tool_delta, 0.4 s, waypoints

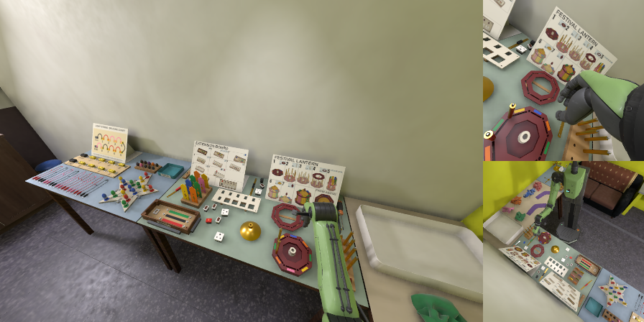R 280 629 428, -1 100 -1, 33 1 94, 17, tips 15 31 124, 24 63 125, 6 63 125, -10 40 66. Base. Camera 1609, 0 58 82, 100 0 0

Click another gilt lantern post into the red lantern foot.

R390529500496502541501t500499500i500500500m500499500r500500500 B500500501
